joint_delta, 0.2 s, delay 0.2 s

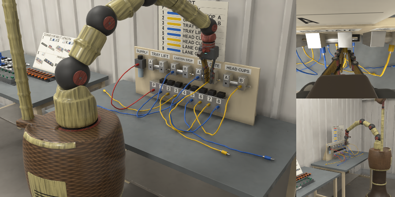R joints 29 38 18 66 2 52 -16, 694 -361 228, 10 -3 -99, -25 -97 0, 14. Torso joints 341. Base. Camera -930 -726 805, 85 37 -38, 39 -92 -2

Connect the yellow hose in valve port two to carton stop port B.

R500500500499500500500512 B500500500
